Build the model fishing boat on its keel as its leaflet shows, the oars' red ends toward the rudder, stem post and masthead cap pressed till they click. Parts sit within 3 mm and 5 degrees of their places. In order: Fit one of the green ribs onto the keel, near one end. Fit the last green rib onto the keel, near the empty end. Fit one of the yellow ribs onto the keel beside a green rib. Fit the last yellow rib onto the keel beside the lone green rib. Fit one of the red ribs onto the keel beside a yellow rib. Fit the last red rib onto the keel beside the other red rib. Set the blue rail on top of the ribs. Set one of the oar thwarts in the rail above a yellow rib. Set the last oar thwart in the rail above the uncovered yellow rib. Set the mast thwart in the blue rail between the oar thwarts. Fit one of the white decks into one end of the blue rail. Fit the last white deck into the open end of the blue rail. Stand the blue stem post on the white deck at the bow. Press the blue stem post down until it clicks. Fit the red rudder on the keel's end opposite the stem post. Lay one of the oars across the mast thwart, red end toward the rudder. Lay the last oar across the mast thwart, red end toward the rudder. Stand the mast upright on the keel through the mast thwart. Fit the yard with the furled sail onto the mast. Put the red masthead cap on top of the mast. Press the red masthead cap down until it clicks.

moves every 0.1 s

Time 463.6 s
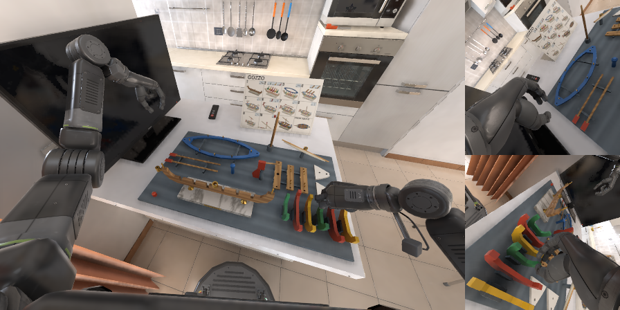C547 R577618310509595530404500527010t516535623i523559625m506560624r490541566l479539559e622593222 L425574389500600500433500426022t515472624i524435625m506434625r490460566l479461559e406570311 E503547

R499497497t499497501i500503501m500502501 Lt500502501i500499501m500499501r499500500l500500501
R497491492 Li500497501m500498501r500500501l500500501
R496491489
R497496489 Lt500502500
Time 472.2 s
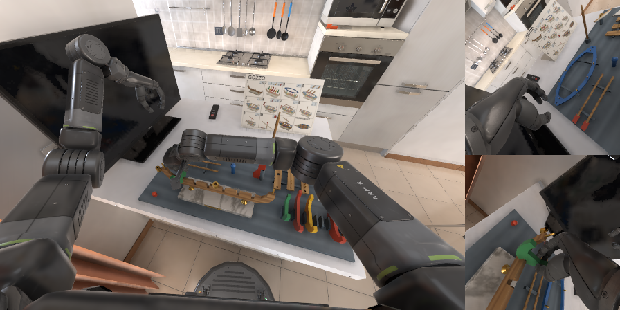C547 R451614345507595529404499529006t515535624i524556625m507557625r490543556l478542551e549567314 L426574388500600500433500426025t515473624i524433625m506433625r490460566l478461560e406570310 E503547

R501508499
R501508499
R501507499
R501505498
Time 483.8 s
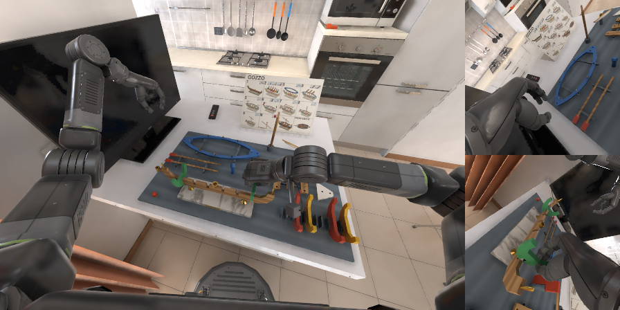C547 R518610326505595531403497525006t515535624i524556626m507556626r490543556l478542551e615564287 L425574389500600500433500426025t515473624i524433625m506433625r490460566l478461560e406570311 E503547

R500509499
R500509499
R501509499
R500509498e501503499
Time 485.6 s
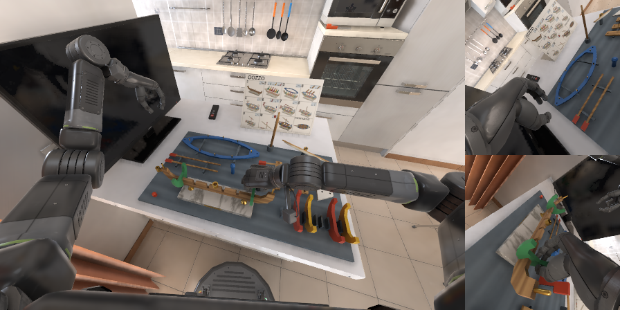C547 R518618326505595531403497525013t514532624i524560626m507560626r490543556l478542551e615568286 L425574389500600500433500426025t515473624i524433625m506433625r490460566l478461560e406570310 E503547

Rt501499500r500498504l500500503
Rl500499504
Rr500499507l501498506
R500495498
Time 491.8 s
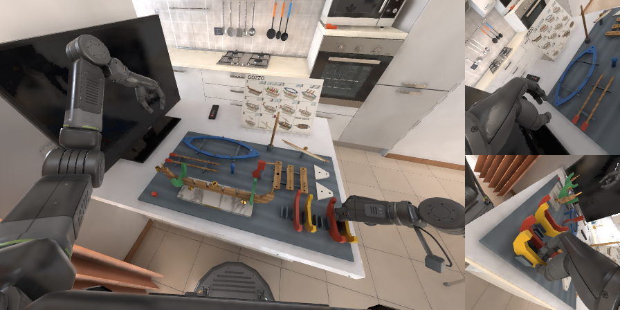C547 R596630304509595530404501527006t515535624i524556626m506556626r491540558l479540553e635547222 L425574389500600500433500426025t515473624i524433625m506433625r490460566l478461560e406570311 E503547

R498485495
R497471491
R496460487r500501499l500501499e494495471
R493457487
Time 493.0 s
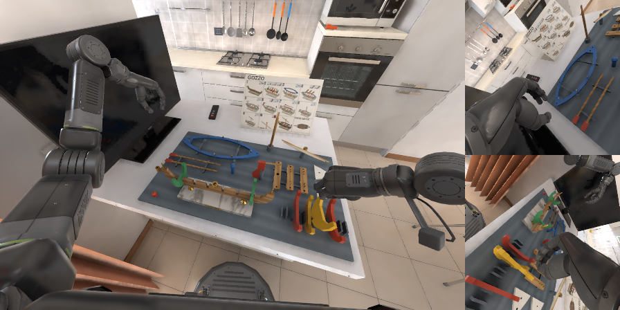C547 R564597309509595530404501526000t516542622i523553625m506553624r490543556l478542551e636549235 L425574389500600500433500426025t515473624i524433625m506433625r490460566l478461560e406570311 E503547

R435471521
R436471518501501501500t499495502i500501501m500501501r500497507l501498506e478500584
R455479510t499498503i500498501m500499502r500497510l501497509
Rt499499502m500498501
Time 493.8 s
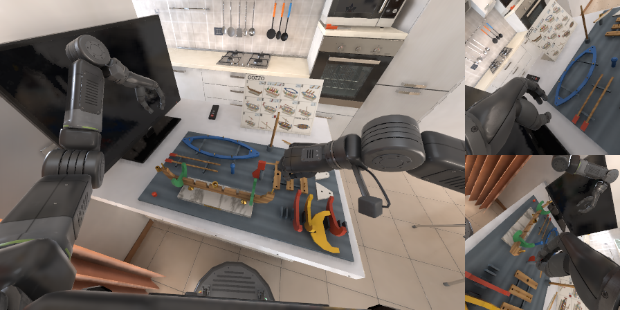C547 R540586317509595530404500527000t515541624i524550625m506551625r490540565l479539559e629550267 L425574389500600500433500426025t515473624i524433625m506433625r490460566l478461560e405570311 E503547

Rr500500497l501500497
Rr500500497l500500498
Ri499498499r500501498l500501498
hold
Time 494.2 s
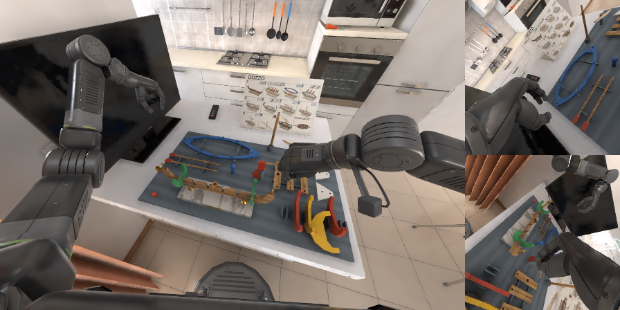C547 R540586317509595530404500527000t515541624i524550625m506550625r490540561l479540556e630550266 L425574389500600500433500426025t515473624i524433625m506433625r490460566l478461560e406570310 E503547

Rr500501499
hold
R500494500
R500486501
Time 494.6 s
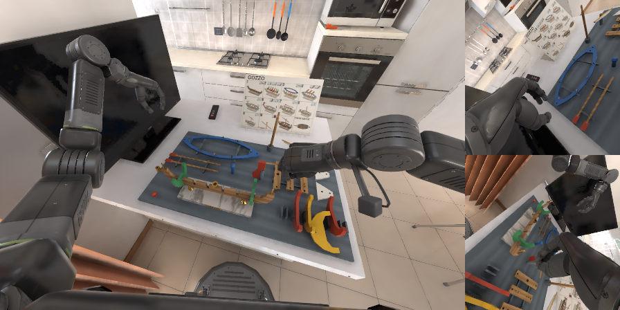C547 R540586317509595530404500527000t515541624i524550625m506550625r490541561l479540555e630550267 L425574389500600500433500426025t515473624i524433625m506433625r490460566l478461560e406570311 E503547

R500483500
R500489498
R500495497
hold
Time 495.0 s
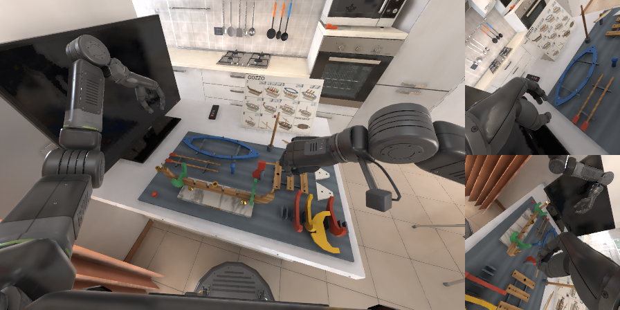C547 R540581317509595530404500527000t515541624i524550625m506550625r490541561l479540555e629548267 L425574389500600500433500426025t515473624i524433625m506433625r490460566l478461560e406570311 E503547

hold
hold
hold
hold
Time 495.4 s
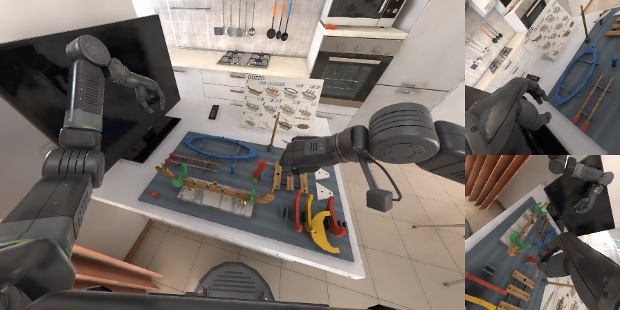C547 R540581317509595530404500527000t515541624i524550625m506550625r490541561l479540555e629548267 L425574389500600500433500426025t515473624i524433625m506433625r490460566l478461560e406570311 E503547

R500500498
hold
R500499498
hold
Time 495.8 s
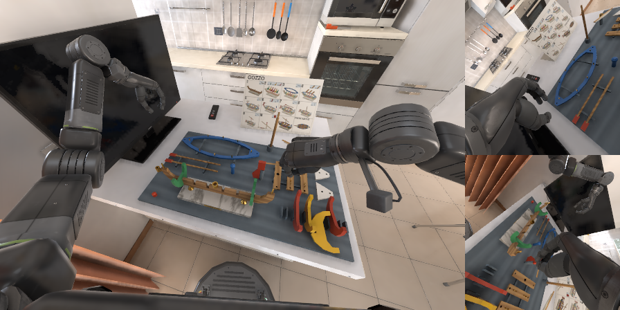C547 R540581317509595530404500527000t515541624i524550625m506550625r490541561l479540555e629548267 L425574389500600500433500426025t515473624i524433625m506433625r490460566l478461560e406570311 E503547

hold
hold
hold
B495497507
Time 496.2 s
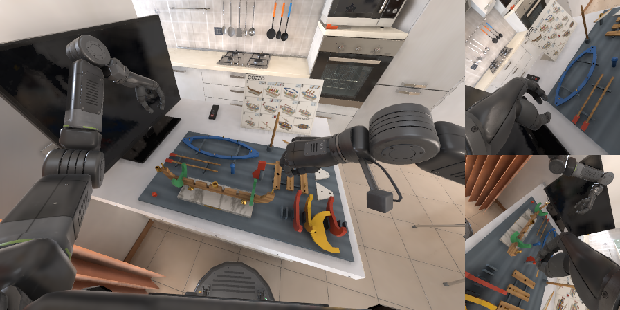C547 R540581317509595530404500527000t515541624i524550625m506550625r490541561l479540555e629548267 L425574389500600500433500426025t515473624i524433625m506433625r490460566l478461560e406570311 E503547

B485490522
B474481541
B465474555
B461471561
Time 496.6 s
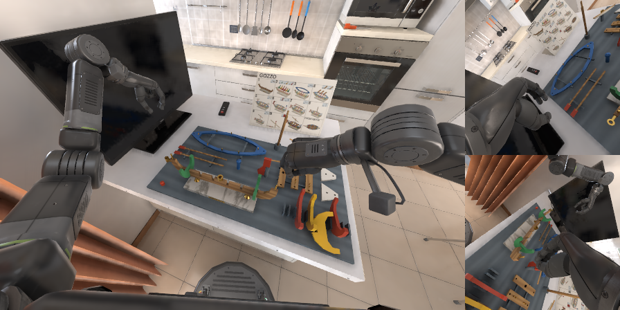C547 R540581315509595530404500527000t515541624i524550625m506550625r490541561l479540555e631548264 L426575387500600500433500426025t515473624i524433625m506433625r490460566l478461560e407570308 E503547

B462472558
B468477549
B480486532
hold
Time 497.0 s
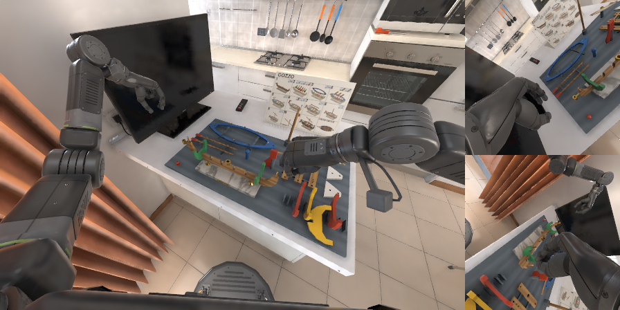C547 R540581317508595531404500527000t515541624i524550625m506550625r490541561l479540555e628548270 L425573389500600501433500426025t515473624i524433625m506433625r490460566l478461560e405570313 E503547

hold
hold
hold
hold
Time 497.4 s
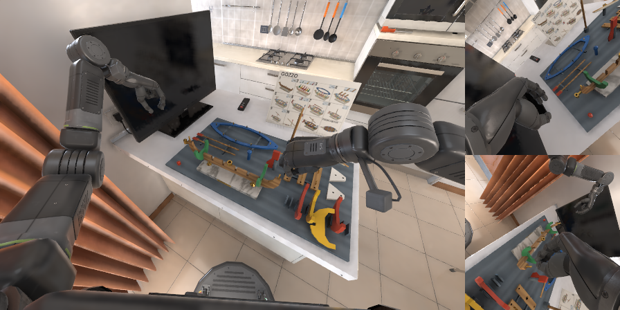C547 R540581316509595530404500527000t515541624i524550625m506550625r490541561l479540555e630548266 L425575389500600499433500426025t515473624i524433625m506433625r490460566l478461560e406570309 E503547

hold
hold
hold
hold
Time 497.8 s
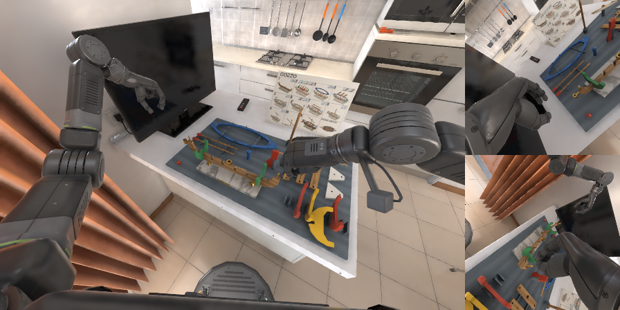C547 R540581317509595530404500527000t515541624i524550625m506550625r490541561l479540555e629548268 L425574389500600500433500426025t515473624i524433625m506433625r490460566l478461560e405570311 E503547

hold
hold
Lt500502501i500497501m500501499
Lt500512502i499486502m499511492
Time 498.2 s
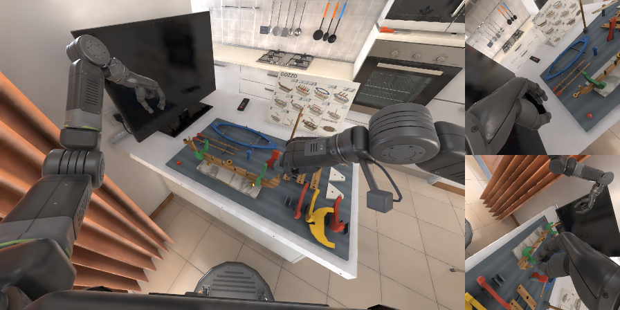C547 R540581316509595530404500527000t515541624i524550625m506550625r490541561l479540555e630548267 L425574389500600500433500426025t515474624i524433626m506434625r490460566l478461560e406570310 E503547

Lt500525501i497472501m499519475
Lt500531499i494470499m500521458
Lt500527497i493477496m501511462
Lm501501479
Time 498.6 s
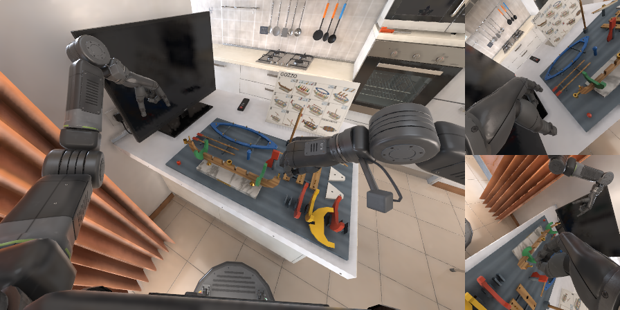C547 R540581317509595530404500527000t515541624i524550625m506550625r490541561l479540555e629548267 L425574389500600500433500426062t515506625i518399625m506457583r490460566l478461560e406570311 E503547

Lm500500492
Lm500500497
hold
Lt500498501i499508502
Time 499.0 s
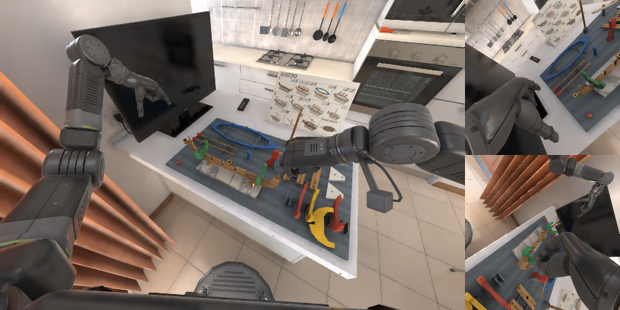C547 R540581317509595530404500527000t515541624i524550625m506550625r490541561l479540555e629548267 L425574389500600500433500426071t515512623i516395624m506456575r490460566l478461560e406570311 E503547

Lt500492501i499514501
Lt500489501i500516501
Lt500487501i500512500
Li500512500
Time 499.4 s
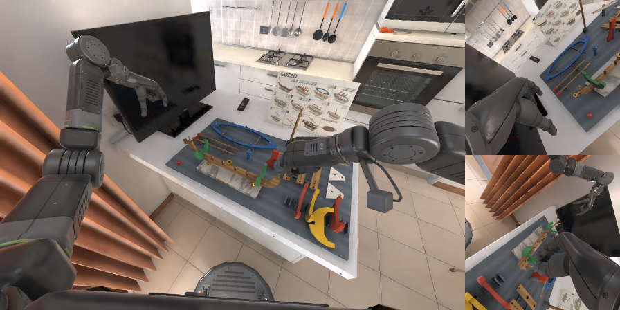C547 R540581317509595530404500527000t515541624i524550625m506550625r490541561l479540555e629548267 L425574389500600500433500426048t515498627i515414625m506456575r490460566l478461560e406570311 E503547

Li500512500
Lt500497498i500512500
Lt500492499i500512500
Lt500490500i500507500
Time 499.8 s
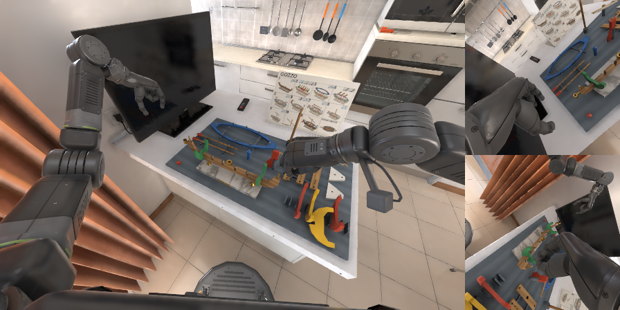C547 R540581317509595530404500527000t515541624i524550625m506550625r490541561l479540555e629548267 L425574389500600500433500426033t515491624i515429625m506457574r490460566l478461560e406570311 E503547

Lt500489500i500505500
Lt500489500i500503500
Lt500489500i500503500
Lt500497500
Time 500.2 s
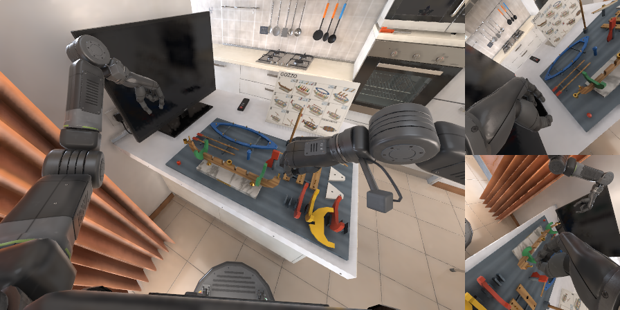C547 R540581317509595530404500527000t515541624i524550625m506550625r490541561l479540555e629548267 L425574389500600500433500426018t515478625i515433626m506457574r490460566l478461560e406570311 E503547

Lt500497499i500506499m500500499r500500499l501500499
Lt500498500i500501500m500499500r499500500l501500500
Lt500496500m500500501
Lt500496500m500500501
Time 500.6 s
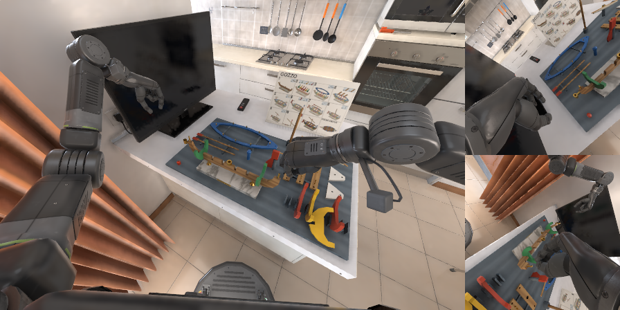C547 R540581317509595530404500527000t515541624i524550625m506550625r490541561l479540555e629548267 L425574389500600500433500426015t515475624i515434625m506456575r490460566l479461559e406570311 E503547

Li500503499m500500499
R501498499t501504499m500498499 L501498498i500499500m500500499r501500500
R504496502500503501500t500499500i500502501m500503500r500500501l500500501 L505496496
R510494506499507502500t500492500i501509500m500510500r500500502l500500502 L512495492500499498500m500500501
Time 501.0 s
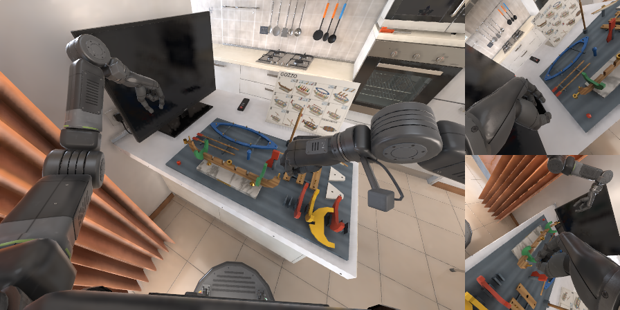C547 R541580317509595530405499530000t515541624i524552626m506552625r490541561l479540555e630548266 L427573388500600500433500426013t515473624i516434625m506456574r490460566l479461560e406570311 E503547

R519496512497513503500t500487500i501513501m500516501l500500503 L525499485500498497500
R528500516495518504500t500488500i500515501m500513500r500500502 L536505478500497495500
R537504521494524505500i499509500r499500502l500500502 L547511472500496494500
R542505525494528506500 L553512468500495493500
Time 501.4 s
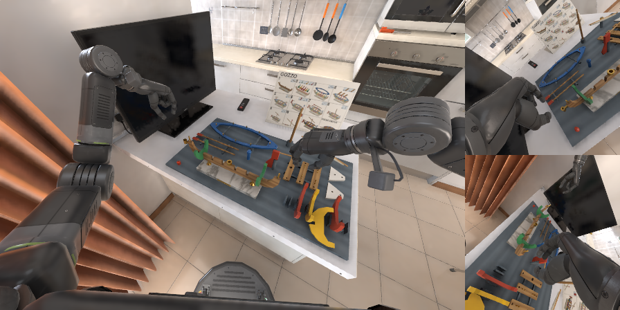C547 R553581325509597520417497555023t515528624i524566626m506566625r490541564l479540558e632549260 L442576379507600501437505423013t515473624i516433625m506456575r491460566l479461560e408580308 E503547

R545506527494530506500r500500502l500499501 L558513466500495493500
R545506527494529507500 L557513466500496493500
R545505527494529507500r500499501 L557514467500496492500
R544505527494529506500r500499501 L557514467500496492500
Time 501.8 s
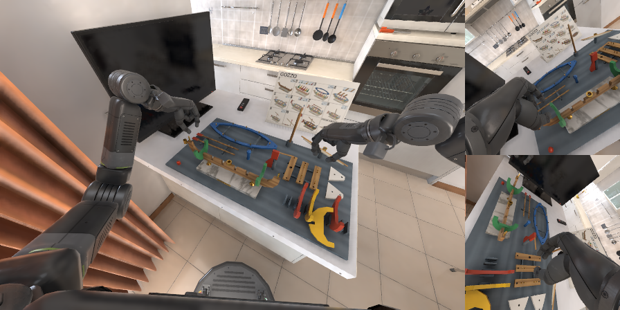C547 R572584336505600508447496584024t515527624i523567626m506567625r490541566l478539559e633550254 L466582366517598502443512419013t515473624i516433625m506456575r491460566l479461560e414594303 E503547

R539505524494526505500 L557514466500495492500
R532504519495521504500 L556513466500495493500e531527488
R521505513497515503500 L556513466500496493500
R512507507498510501500 L556513466500496492500e525520488
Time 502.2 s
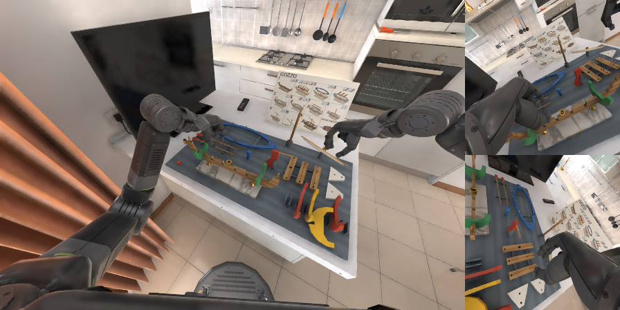C547 R583587343500600500471500596024t515527624i523567626m506567625r490540566l478539559e633550254 L490588352527596504450517415013t515473624i516433625m506456575r491460566l479461560e426605298 E503547

R505505503 L556514466500495492500e514513490
L555514466500495492500e509507494
R498499499501500500500 L555513467500495493500e506500500
L556513466500496493500e506495507
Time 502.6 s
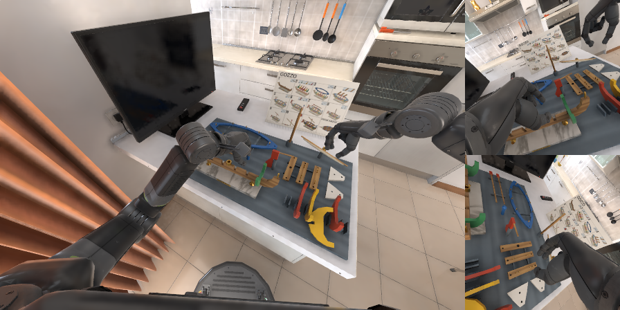C547 R584588343500600500474500597024t515527624i523567626m506567625r490540566l478539559e633551255 L514594338536593506458522412013t515473624i516433625m506456575r491460566l479461560e430609296 E503547

L557513466501496492500e509491512
L556514466500495492500e523499505
L557514466500495492500e539509494
L557514466500495492500e548516484
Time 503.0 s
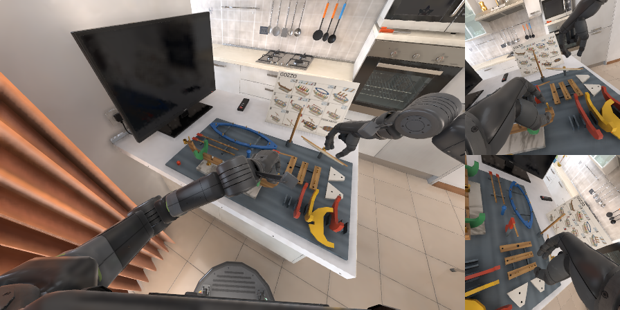C547 R584588343500600500474500597024t515527624i523567626m506567625r490540566l478539559e633550255 L537599325546589509467527410013t515473624i516433625m506456575r491460566l479461560e439608297 E503547

L557515466500495492500e546513484
L556515467500496493500e540499497
L556520471501496493500e535485510
L555527477501496494500e534477516
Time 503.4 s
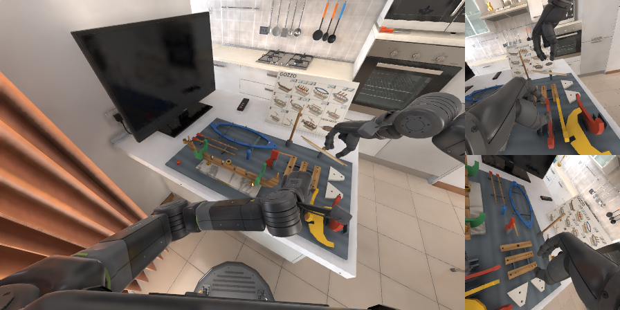C547 R584588343500600500474500597024t515527624i523567626m506567625r490540566l478539559e633550255 L561607312553584513475530408013t515473624i516433625m506456575r491460566l479461560e456609296 E503547

L549533485500497495500e532478512
L541535493500498497500e529488501
L527529499
L514518501
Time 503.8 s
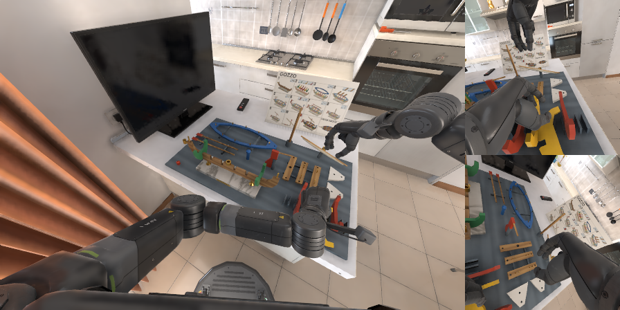C547 R584588343500600500474500597024t515527624i523567626m506567625r490540566l478539559e632550255 L576619309556582514478531407013t515473624i516433625m506456575r491460566l479461560e467603297 E503547

L504508501
hold
hold
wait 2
L499499500
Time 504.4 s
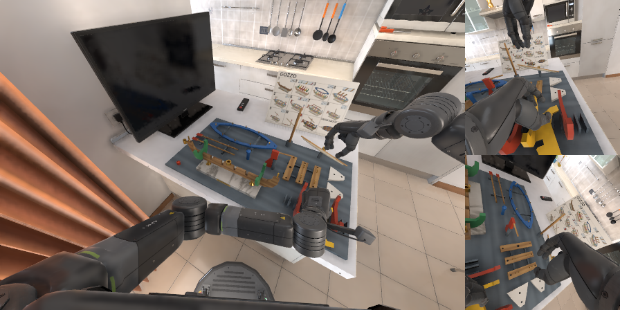C547 R584588343500600500474500597024t515527624i523567626m506567625r490540566l478539559e633550255 L577621310556582514478531407013t515473624i516433625m506456575r491460566l479461560e468604296 E503547

hold
R498498500 L498499501
hold
hold
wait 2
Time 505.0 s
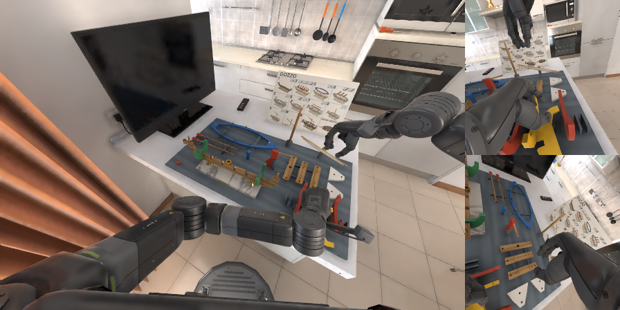C547 R584588343500600500474500597024t515527624i523567626m506567625r490540566l478539559e633550255 L577621310556582514478531407013t515473624i516433625m506456575r491460566l479461560e468604296 E503547

Le502490509
Le503480517
L499498500e504474520
Le505474519
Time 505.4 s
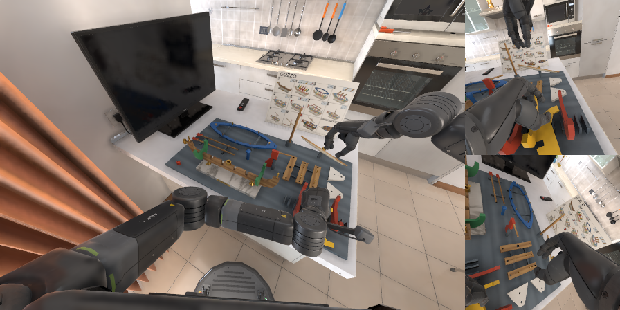C547 R584588343500600500474500597024t515527624i523567626m506567625r490540566l478539559e633550255 L577621310556582514478531407013t515473624i516433625m506456575r491460566l479461560e468598301 E503547

L500498499e507478514
L501498497502499503500e511489504
L503499496504498505500
L505503496504498505500
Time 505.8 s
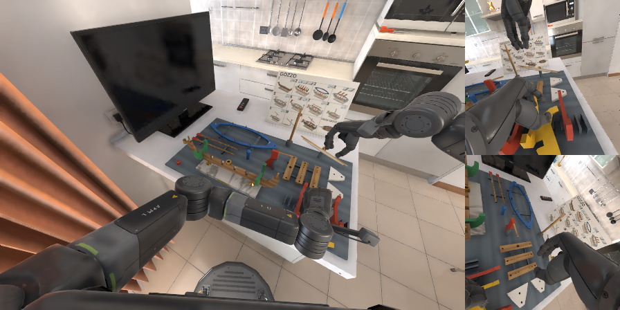C547 R584588343500600500474500597024t515527624i523567626m506567625r490540566l478539559e633550255 L578621309553583517479533408013t515473624i516433625m506456575r491460566l479461560e472592304 E503547

L507507498503499504500
L509513501
L509516503
L508515503
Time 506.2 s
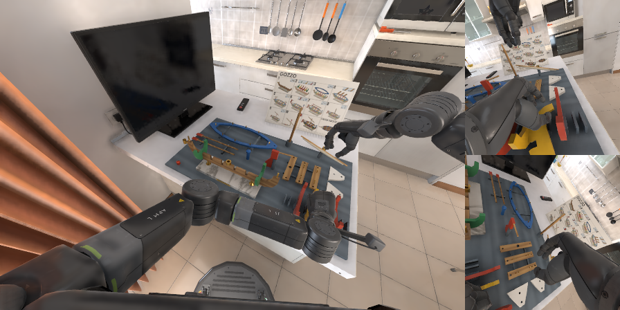C547 R584587343500600500474500597024t515527624i523567626m506567625r490540566l478539559e633550255 L582626310550585520478534409013t515473624i516433625m506456575r491460566l479461560e476593301 E503547

L505510502e507497498
L502505501e505494501
hold
hold
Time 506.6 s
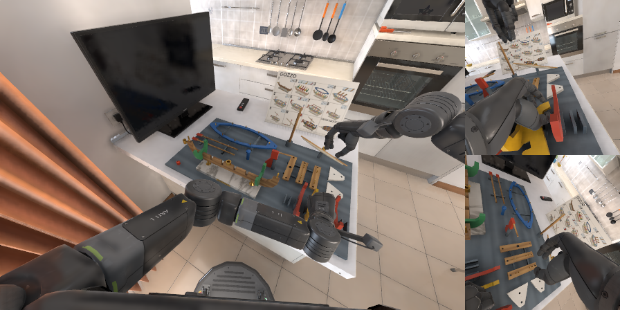C547 R584588343500600500474500597024t515527624i523567626m506567625r490540566l478539559e632550255 L583629311550584520478534409013t515473624i516433625m506456575r491460566l479461560e477592301 E503547

Lt500496500i500504500
Li500505500
Lt500496500i500505500
Lt500497500i500505500
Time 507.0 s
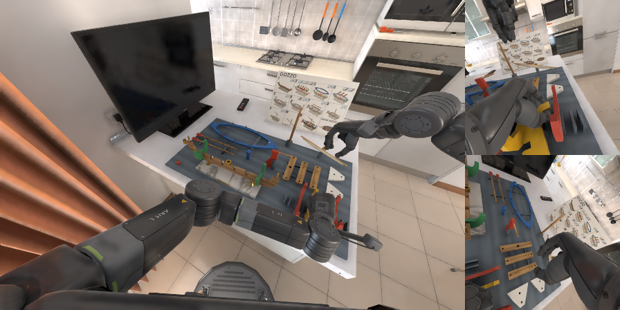C547 R584588343500600500474500597024t515527624i523567626m506567625r490540566l478539559e633550255 L583629311550584520478534409006t515469624i516438626m506456575r491460566l479461560e477592301 E503547

Lt499497500i500505500
Lt499497500i500506500
Lt500499500i500503499
Lt501494498i501507497m500500498r500500498l500500498
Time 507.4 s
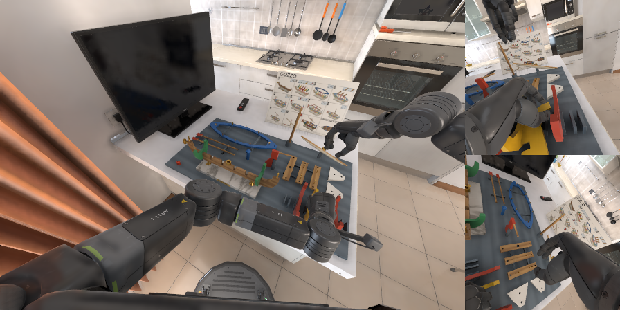C547 R584588343500600500474500597024t515527624i523567626m506567625r490540566l478539559e633550255 L583629311550584520478534409005t515469625i516441626m506456575r491460566l479461560e477592301 E503547

Lt501491497i501508496m500500497r500500497
Li501507497m500500497l501500497
Lt501491498i501508498m500500497r499500497
Lm500500497r499500497l501500497
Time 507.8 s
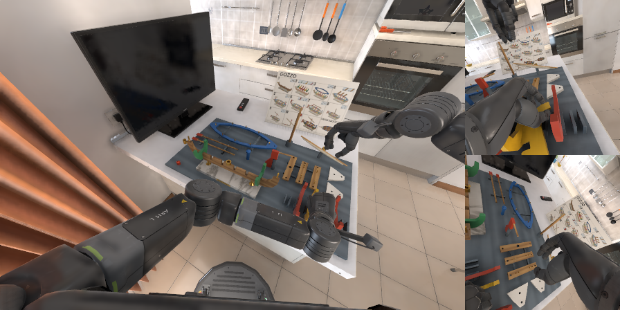C547 R584588343500600500474500597024t515527624i523567626m506567625r490540566l478539559e633550255 L583629311550584520478534409003t515467624i516441625m506456571r490460562l480461556e477592301 E503547

Lm500500497r500500497
hold
L499498499m500500497r500499497l500500498
L500497498
hold
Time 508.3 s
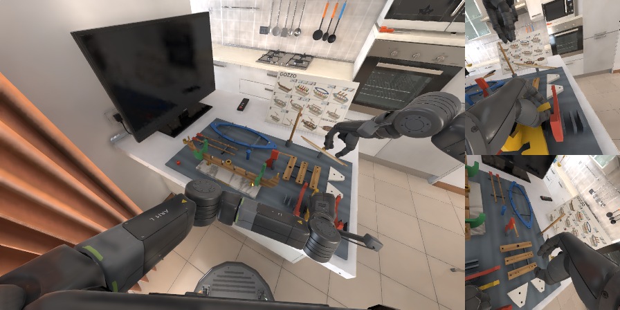C547 R584588343500600500474500597024t515527624i523567626m506567625r490540566l478539559e633550255 L583629310550584520478534409004t515468624i516442626m506456567r490459559l479461553e477592301 E503547

Lm500500497r500499498l500499499
hold
hold
L497494497m500499498r499499499l500499499
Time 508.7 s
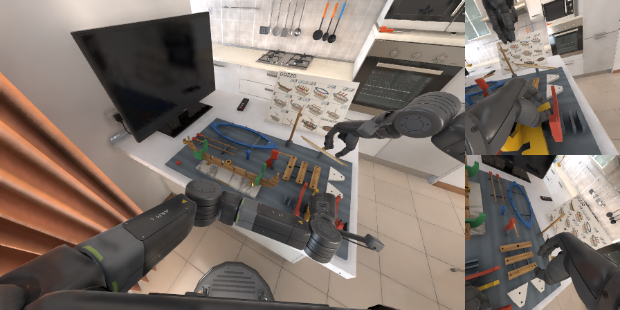C547 R584588343500600500474500597024t515527624i523567626m506567625r490540566l478539559e633550255 L584628310550584520478534409004t515468624i516442626m506456564r490458557l479460552e478592301 E503547

L496489495e499505497
L496486494e498508495
L496485493e499507495
L495484493e500505496
